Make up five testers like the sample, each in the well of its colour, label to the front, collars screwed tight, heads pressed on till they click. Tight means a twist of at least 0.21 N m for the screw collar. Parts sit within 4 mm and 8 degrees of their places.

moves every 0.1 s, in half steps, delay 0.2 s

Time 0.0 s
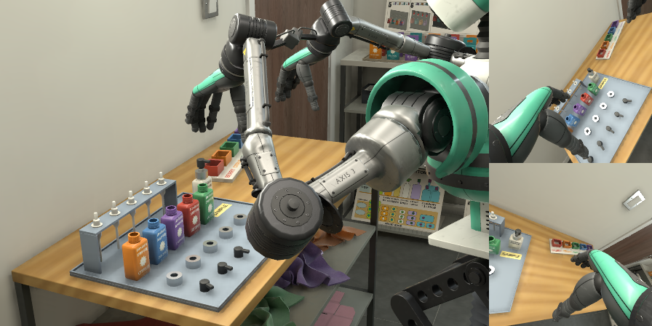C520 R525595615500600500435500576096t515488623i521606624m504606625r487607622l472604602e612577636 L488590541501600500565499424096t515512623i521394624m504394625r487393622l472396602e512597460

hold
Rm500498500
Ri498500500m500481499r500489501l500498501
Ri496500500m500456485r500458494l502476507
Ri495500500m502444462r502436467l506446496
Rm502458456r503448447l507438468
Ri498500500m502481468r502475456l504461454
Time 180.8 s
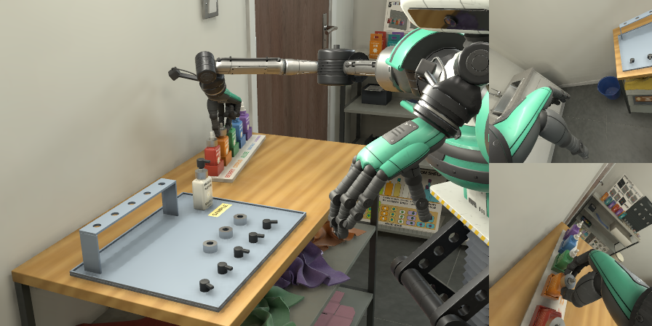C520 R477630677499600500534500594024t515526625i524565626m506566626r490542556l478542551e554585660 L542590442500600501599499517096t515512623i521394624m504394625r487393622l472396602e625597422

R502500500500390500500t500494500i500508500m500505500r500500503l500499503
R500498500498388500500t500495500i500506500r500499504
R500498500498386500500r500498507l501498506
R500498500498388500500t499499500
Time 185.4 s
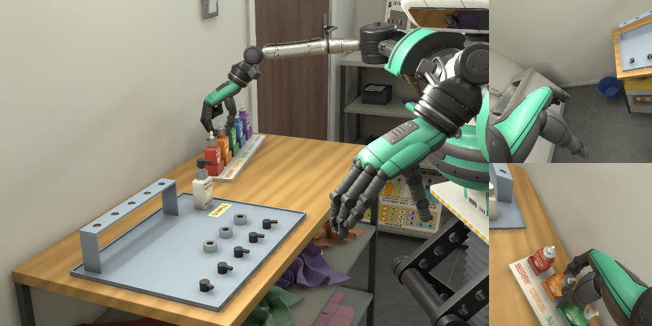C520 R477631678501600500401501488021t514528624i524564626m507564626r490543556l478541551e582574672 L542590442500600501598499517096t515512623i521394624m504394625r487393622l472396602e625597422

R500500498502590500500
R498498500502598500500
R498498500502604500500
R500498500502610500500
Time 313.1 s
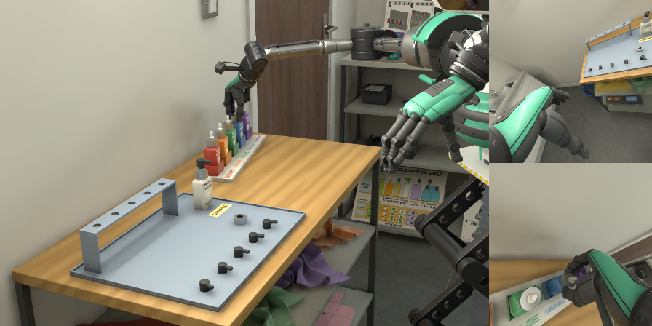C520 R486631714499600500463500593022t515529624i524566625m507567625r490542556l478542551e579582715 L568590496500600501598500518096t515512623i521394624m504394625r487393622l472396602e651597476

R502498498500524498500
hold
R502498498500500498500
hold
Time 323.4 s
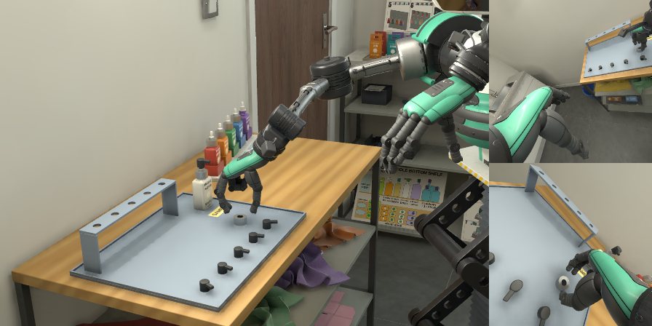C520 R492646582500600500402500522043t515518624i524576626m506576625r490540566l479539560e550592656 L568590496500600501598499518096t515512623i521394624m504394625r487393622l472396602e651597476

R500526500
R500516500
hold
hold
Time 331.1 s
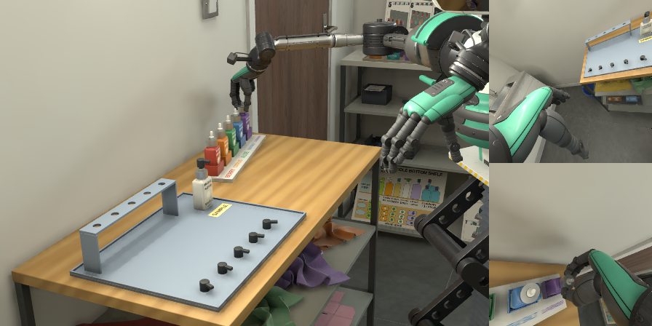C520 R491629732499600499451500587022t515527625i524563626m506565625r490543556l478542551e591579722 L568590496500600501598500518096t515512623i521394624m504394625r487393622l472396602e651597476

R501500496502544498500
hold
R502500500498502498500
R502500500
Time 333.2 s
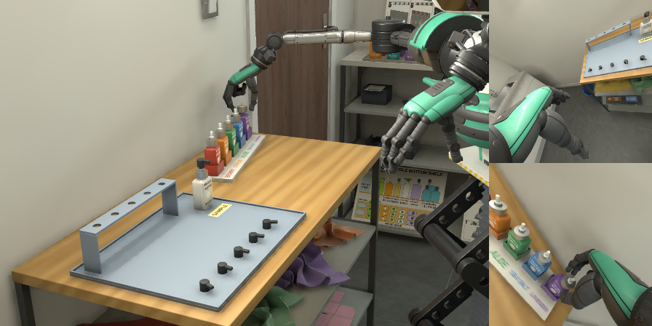C520 R491629732501600500400501491038t515520625i523573625m507574626r490540564l479539559e598578724 L568590496500600501598500518096t515512623i521394624m504394625r487393622l472396602e651597476

R498500500498428500500r500500501
R498496502500438500500
R500500500500446500500
R502500498500464500500
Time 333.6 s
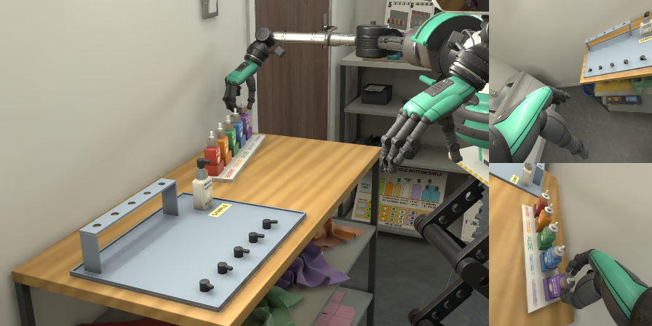C520 R491629732500600500421500438037t515521625i523573625m507574626r490540566l479539560e586580719 L568590496500600501598499518096t515512623i521394624m504394625r487393622l472396602e651597476

hold
hold
hold
R502500502t500504499i500499500m500497499
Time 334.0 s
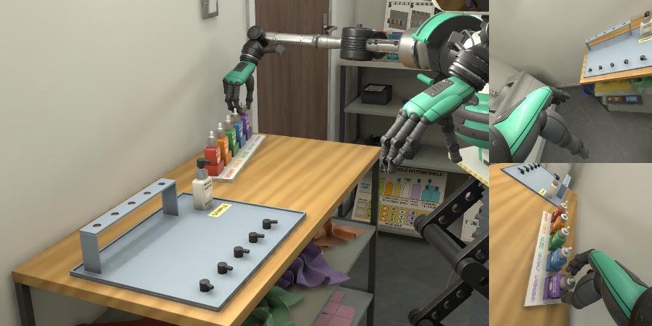C520 R491629732500600500436500423037t515521625i523573625m507574626r490540566l478539560e574581711 L568590496500600501598499518096t515512623i521394624m504394625r487393622l472396602e651597476

Rt500506499i500496500m500494499
R500500502t500506500m500495500
Ri500496500m500496500
Rt500503500i500496500m500496500
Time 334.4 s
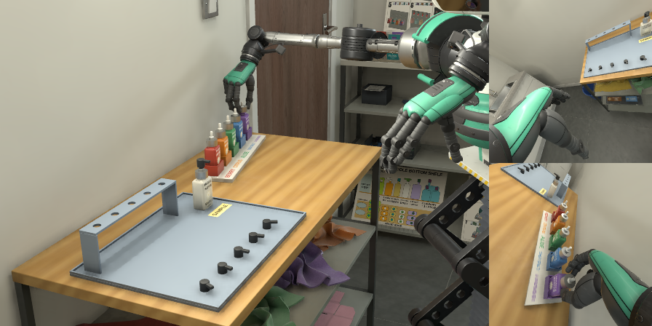C520 R491629732500600500436500423030t515525624i523571625m506570625r490540566l478539560e574581711 L568590496500600501598499518096t515512623i521394624m504394625r487393622l472396602e651597476

Rt500504500i500496500m500495500
Rt499500500i500496500m499500500
R500500500500504500500t500503499i500499500m500499499
R502500502500522500500t501509497i500498499m500497498r500500498l500500498
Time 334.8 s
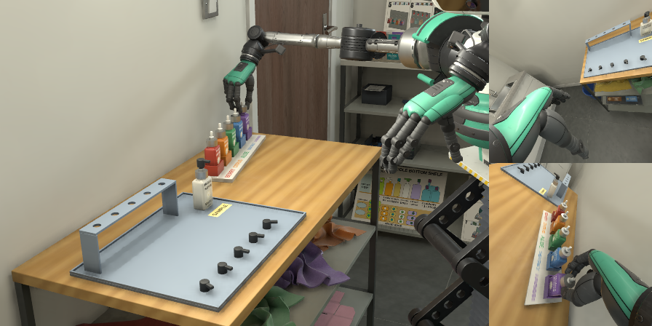C520 R491629733500600500436500423024t515527625i524567625m507566626r490540566l478539560e574581711 L568590496500600501598499518096t515512623i521394624m504394625r487393622l472396602e651597476

R502500502500544500500t501512497i499497499m500495498r500500497l501500497
R502500502500570500500i499496499
R502500500500588502500t501511498i499494499m500494499r500500497l501501497
R504500499500592502500t502512497i499493498m500494498r500500497
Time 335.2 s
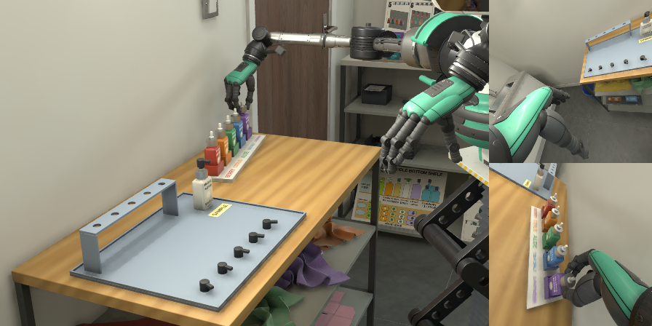C520 R491630733501600500420501439023t515529624i524567625m506567625r490540564l479539558e582581716 L568590496500600501598499518096t515512623i521394624m504394625r487393622l472396602e651597476

R503500496500590502500m500493498l501500498
R500500498500588502500r500500497l500500498
R500500498500586502500l500500498
R500500500500588500500r500501497l500500498
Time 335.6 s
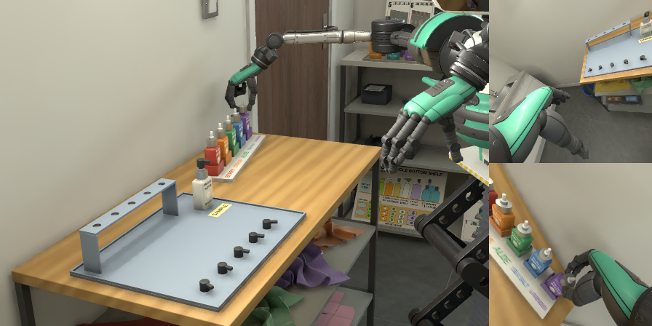C520 R491630733501600500400501501022t515529624i524566625m506566625r490540561l479540555e598578724 L568590496500600501598499518096t515512623i521394624m504394625r487393622l472396602e651597476

R500500500500594500500l500501498
R498500498502598500500
R500500500502600500500r500501498e439510476
R500500500500602500500
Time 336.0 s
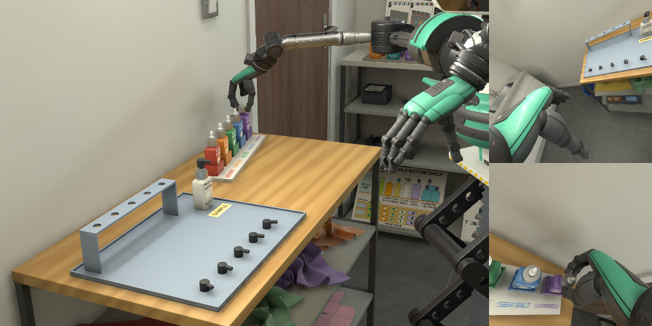C520 R491630733500600499422500563022t515529624i524566625m506566625r490541558l479540552e597578724 L568590496500600501598499518096t515512623i521394624m504394625r487393622l472396602e651597476

R500498500500602498500l500501499
R500500498500586498500r499501499
R500500498502548498500
Rt502511497i499495499m500495498r499502499
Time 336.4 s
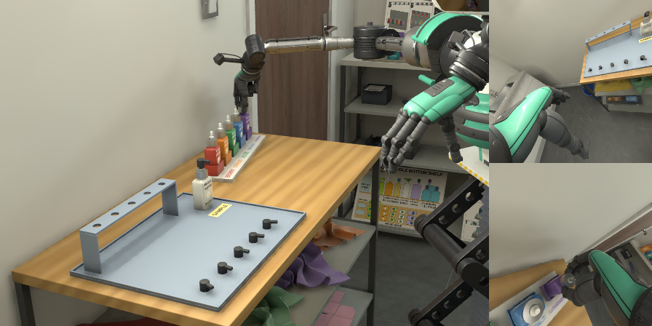C520 R491630733499600499483501599022t515529624i524566625m506566625r490542556l478541551e584581718 L568590496500600501598499518096t515512623i521394624m504394625r487393622l472396602e651597476

R502498500500502498500t502509498i499496499
Rt502508498m500496499r500501500
Rt501508498
Rt501505499i500497499m500497499
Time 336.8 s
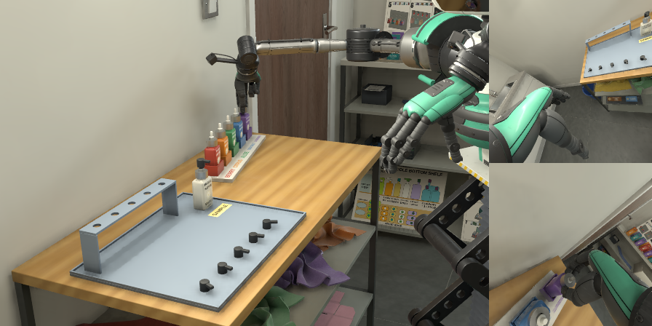C520 R491630732500600500496500600022t516529624i524567625m506566625r489543556l478542551e578582714 L568590496500600501598500518096t515512623i521394624m504394625r487393622l472396602e651597476

Rt500501500i500499500m500499500
R502500500500490500500t500499500i500501500m500501500
R502500500500470500500t500499500i500502500m500502500
R502500500500446500500t500498500i500502500m500503500
R500500500498422500500t500498500i500503500m500503500
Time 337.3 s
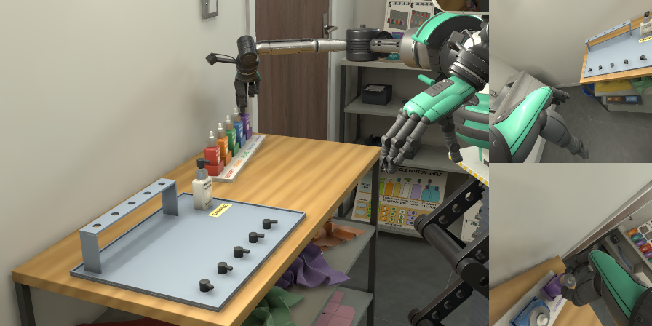C520 R491630732500600500493500600024t516527625i524567625m506567626r490543556l478542551e579582714 L568590496500600501598499518096t515512623i521394624m504394625r487393622l472396602e651597476

R500498500498408500500t500494500i500505500m500505500r500498502l500499502
R500498500500402500500t499495500i500503500r500499504l501498503
R500500500500400500500i500502500r500499505l501498506
R500500500498402502500r500499503l500499503
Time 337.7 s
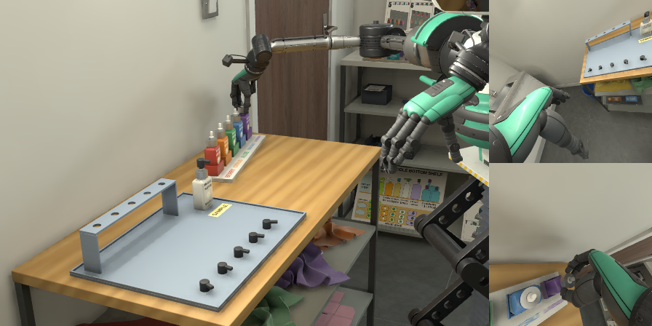C520 R491630733501600500445501583031t516525625i524571625m506570625r490543556l478542551e590580721 L568590496500600501598499518096t515512623i521394624m504394625r487393622l472396602e651597476

R500498500498406502500r500497504l500500502
R498496502498408502500r500499505l500500502
R498498502498412502500
R498500502498412502500r500500502
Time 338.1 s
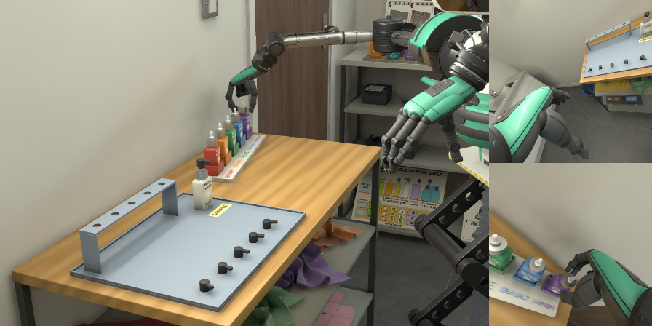C520 R491630732501600500404501527037t515521625i524573625m506573625r490541561l478540556e599577725 L568590496500600501598499518096t515512623i521394624m504394625r487393622l472396602e651597476

R498500500498410500500r500500501l501500501
R498498500500420500500l501500501e436514470
R498498500500434502500
R500498502500442500500l500500501
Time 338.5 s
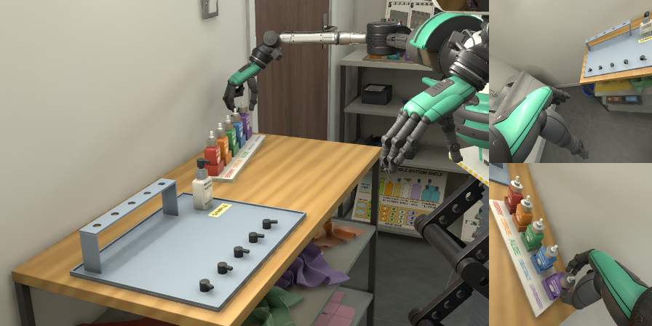C520 R491630733501600500407501463037t515521625i524573625m506573625r490540565l478540558e592580722 L568590496500600501598500518096t515512623i521394624m504394625r487393622l472396602e651597476

R500500498500448500500
R500500498500470500500
R500500498500490498500
hold
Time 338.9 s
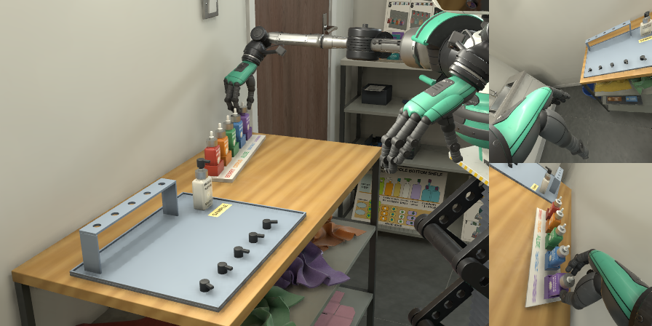C520 R491630733499600500432500426037t515521625i524573625m506573625r490540566l478540559e577581713 L568590496500600501598500518096t515512623i521394624m504394625r487393622l472396602e651597476

hold
Rt500504500i500497500m500496500
R502498500t500506500i500495500m500495500
Rm500495500
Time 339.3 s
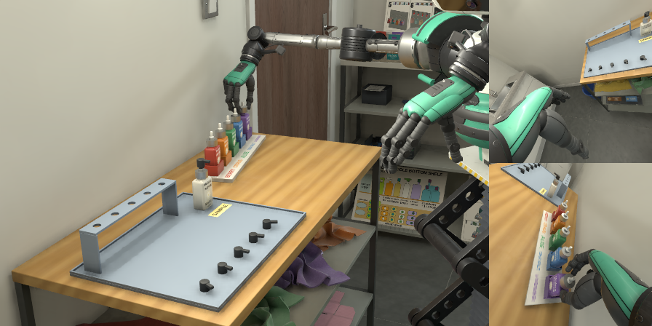C520 R491630732500600500436500423037t515521625i524573625m506573625r490540566l478540559e574581711 L568590496500600501598500518096t515512623i521394624m504394625r487393622l472396602e651597476

Rt500505500i500495500m500495500
Rt500505500i500495500m500495500
Rt500500499i500495500m500495500
Rt500503499i499499500m500498499
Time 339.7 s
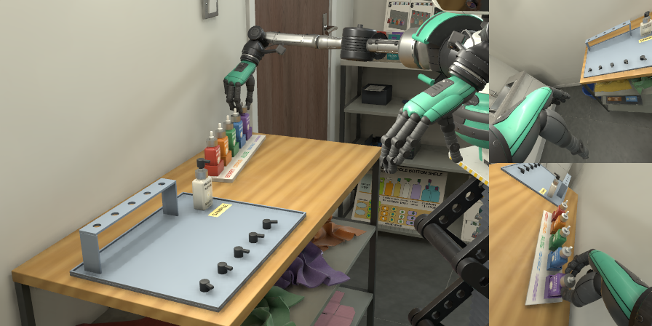C520 R491630733500600500436500423026t515526625i524568625m506568626r490540566l478540559e575581711 L568590496500600501598499518096t515512623i521394624m504394625r487393622l472396602e651597476

R500500500500504500500t501510498i499497499m500497498r500500498l501500499
R500500502500524500500t501516496i499496498m500496497r500500497l501500497
R502500502500548500500t501516496i499494498m500494498
R504500501500572500500i499493498m499492498r500500497
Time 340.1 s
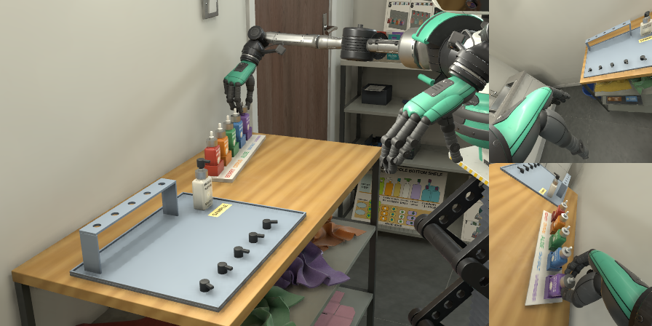C520 R491630732500600500435500424024t515526624i524566626m506566625r490540566l479540559e575581712 L568590496500600501598499518096t515512623i521394624m504394625r487393622l472396602e651597476

R504500501500588502500i499492498r500500497l500500498
R502500498500592502500t502514496l500500498
R500500498500590502500r500500497l500501498
R500500498502588502500
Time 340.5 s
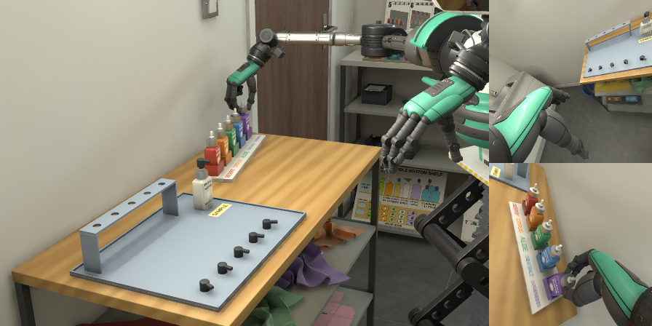C520 R491630733501600500407501463022t514529624i524566625m506566625r490540562l479540556e592580722 L568590496500600501598499518096t515512623i521394624m504394625r487393622l472396602e651597476

R502500498502586500500r500501497l500501498
R500500500500588500500
R500500500500594500500
R500500500502600500500t503514496r500501498l500501498e454508485
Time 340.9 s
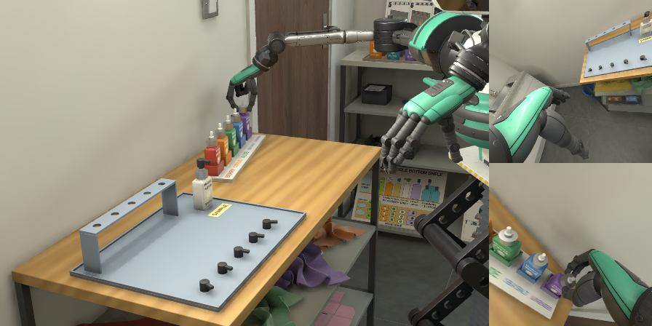C520 R491630732500600500403501526022t514529624i524566625m506566626r490540559l478541554e600577725 L568590496500600501598499518096t515512623i521394624m504394625r487393622l472396602e651597476

R500500500502602498500
R500498500502600498500
R500500500502600498500t502514496m500493497r500502499
R500500500502582498500
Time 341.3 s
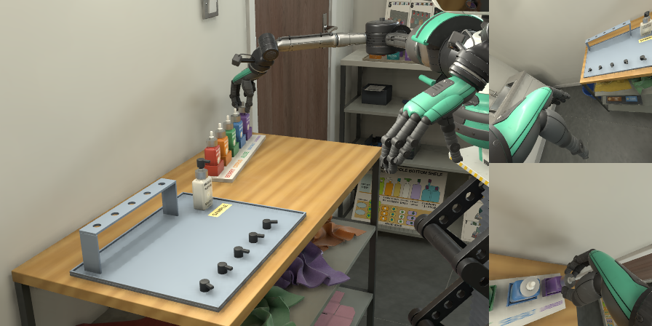C520 R492630733500600499444500583022t515528624i524566625m506565626r490541557l478542551e592579722 L568590496500600501598499518096t515512623i521394624m504394625r487393622l472396602e651597476

R500500498500544498500
R502498498500514498500
hold
hold
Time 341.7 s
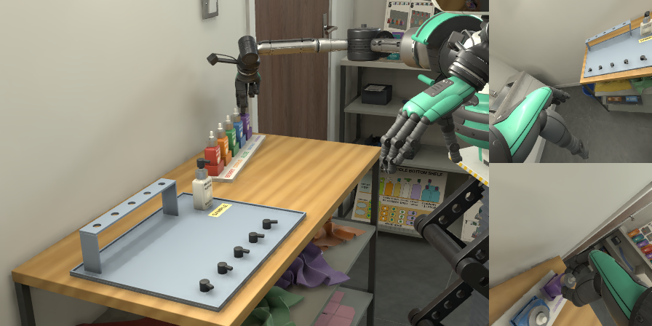C520 R491630732500600499495500600022t515528624i524566625m506565625r490543556l478542551e579581714 L568590496500600501598499518096t515512623i521394624m504394625r487393622l472396602e651597476

hold
Rt501511497i499494499m500494498
R500500500500494500500t500504499i500498499m500498499
R500500500500476500500t500499500i500501500m500501500
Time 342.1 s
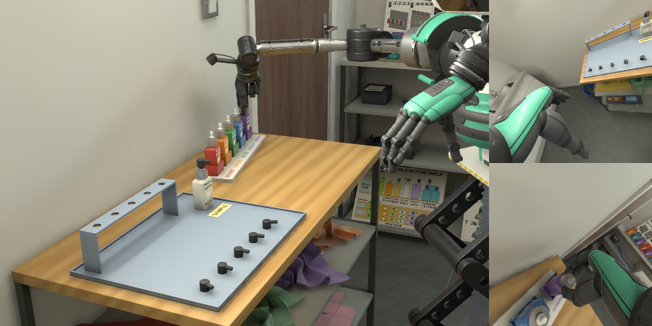C520 R492630732500600500496500600022t515528624i524566625m506565625r490543556l478542551e579581714 L568590496500600501598499518096t515512623i521394624m504394625r487393622l472396602e651597476

R502498500500454500500t500499500
R502498500500430500500t500498500i500502500m500502500
R500500500498410500500t500498500i500502500m500503500
R500500500498402500500t500495500i500505500m500506500r500499501l500500501
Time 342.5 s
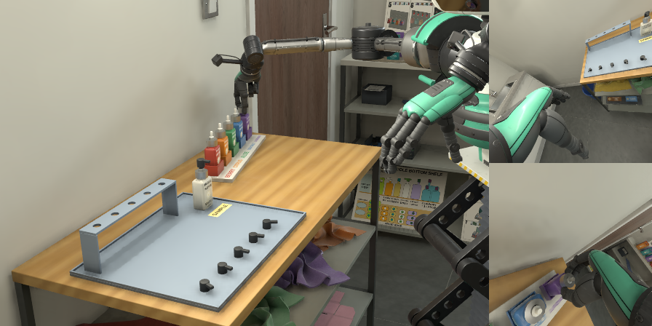C520 R492630732500600500472500596025t516527624i524568625m506566625r490543556l478542551e583581717 L568590496500600501598499518096t515512623i521394624m504394625r487393622l472396602e651597476

R500498500500400502500t500495500i500505500r500498504l501498503
R500498500500402502500m500504500l501497504
R500498502498404502500i499501500r500499507l500499503
R500498502498408502500r500499505l500499502
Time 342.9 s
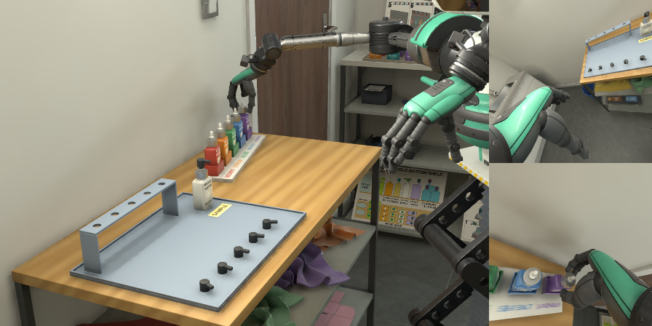C520 R491630732501600500416501555035t515522624i524573625m506572625r490541558l478541553e596578724 L568590496500600501598499518096t515512623i521394624m504394625r487393622l472396602e651597476

R500498502500412502500r500499504l500500502
R500498502500412500500
R498498502498412500500r500500502l500500502
R496498499498416502500
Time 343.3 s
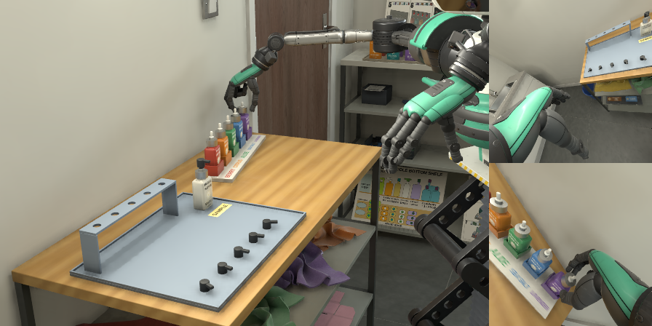C520 R492630732501600501400501491037t515521624i523573625m506573625r491540564l478539556e599577725 L568590496500600501598500518096t515512623i521394624m504394625r487393622l472396602e651597476

R498500500498426502500l500500502e431510465
R500500502500436500500
R500496502500444500500l501500502
R500502498500466498500
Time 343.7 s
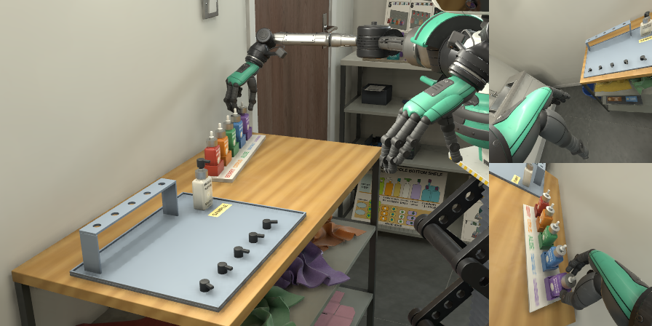C520 R491630733500600500422500438037t515521624i523573625m506573625r491540566l478539558e587581719 L568590496500600501598500518096t515512623i521394624m504394625r487393622l472396602e651597476

hold
R502500500
hold
hold
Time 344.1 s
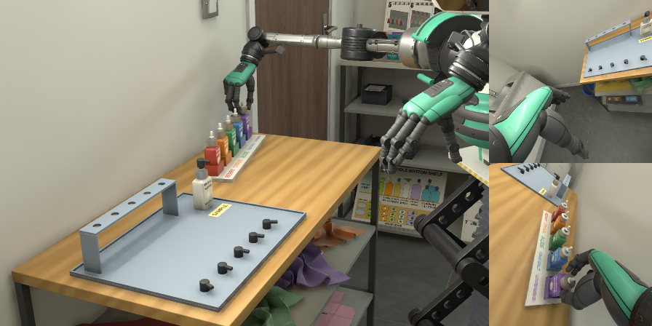C520 R491630732500600500436500423037t515521624i523573625m506573625r491540566l479539560e575581711 L568590496500600501598499518096t515512623i521394624m504394625r487393622l472396602e651597476

Rt500503500i500497500m500496500
R500502502t500505500i500495500m500495500
R500500502m500495500
Rt499504500i500495500m500495500
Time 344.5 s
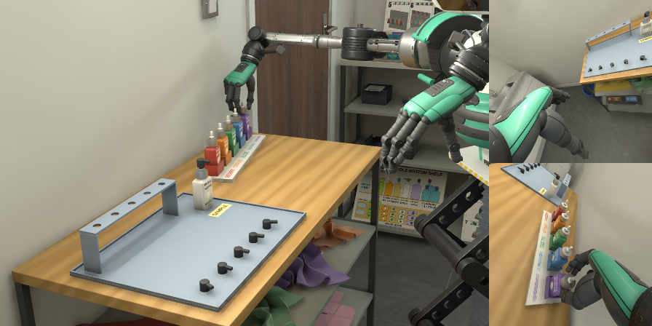C520 R491630732500600500436500423034t516522624i523572625m506571625r491540566l479539560e575581711 L568590496500600501598499518096t515512623i521394624m504394625r487393622l472396602e651597476

Rt499504500i500495500m500495500
Ri500495500m500494500
Rt500499500i500497500m500500499
R500500500500504500500t501505498m500497498
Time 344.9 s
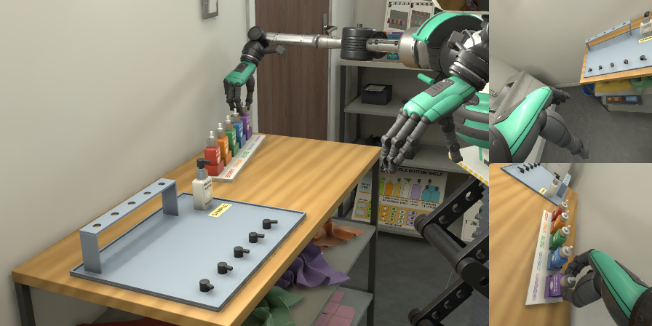C520 R491630733500600500436500423025t515526624i523566626m506566626r491540566l479539560e574581711 L568590496500600501598499518096t515512623i521394624m504394625r487393622l472396602e651597476

R500502502500522500500t501512497i500497499m500496498r499500497l500500498
R502500502502546500500t501514496i499496498m500494498
R504500503502572500500t501510498r500500497l501500497
R504500501500590502500t501511498i499495499r500500497l501500497
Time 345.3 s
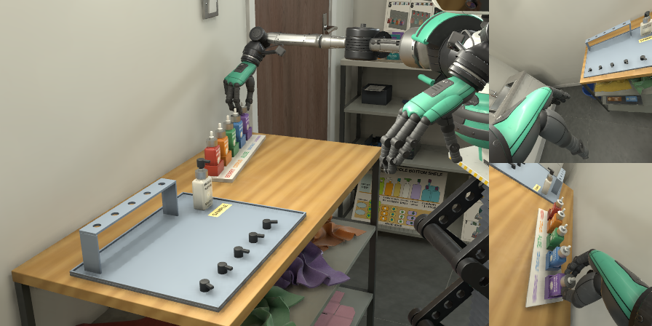C520 R491630733501600500428501431023t515527624i524565626m506566625r490540564l479539559e578581714 L568590496500600501598499518096t515512623i521394624m504394625r487393622l472396602e651597476

R502500498499594504500t502512498i499494499m500493498
R500500498500590502500t502513497r500500497l500500498
R500500498500588502500m500492497r500500497l500500498
R500500498500586502500l500500498
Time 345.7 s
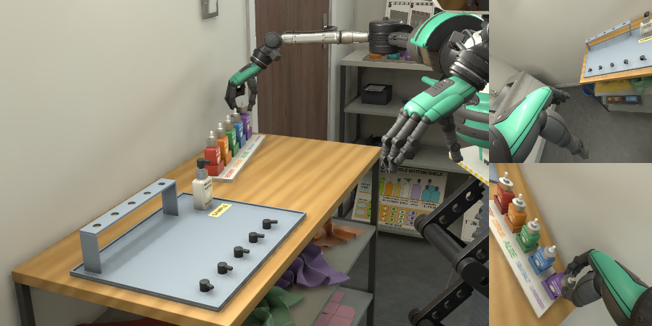C520 R491630733501600500401501487022t515528624i523565625m506566625r490540561l479539555e596578724 L568590496500600501598499518096t515512623i521394624m504394625r487393622l472396602e651597476

R500500498500588502500i499494498r500501497l500501498
R500500500500594500500
R500500500500598500500
R500500500502600500500r500501499l500501499e440516475
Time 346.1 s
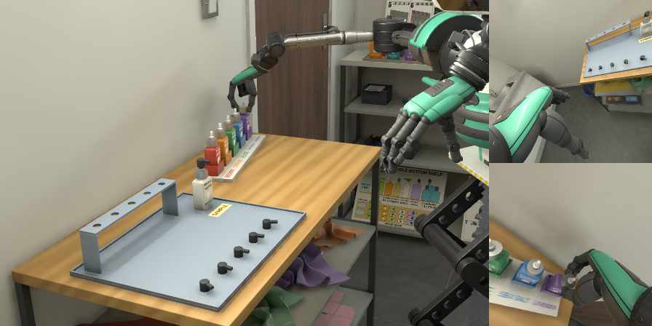C520 R491630733500600499413500549022t515528624i523565625m506566625r490540558l479540553e599577725 L568590496500600501598499518096t515512623i521394624m504394625r487393622l472396602e651597476

R500500500502602498500
R500500500500602498500e417512454
R500500498500582498500r499502499l500501499
R500500498500544498500
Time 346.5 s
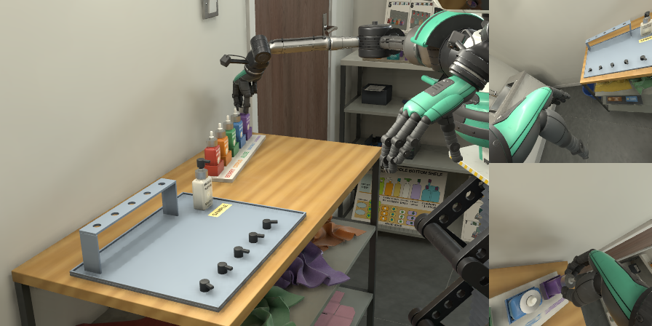C520 R492630733500600500468500595022t515528624i523565625m507566625r490541557l478541552e588580720 L568590496500600501598500518096t515512623i521394624m504394625r487393622l472396602e651597477

Rt502511497i500495499m499494498
Rt501508498i500496499m499495499
hold
hold
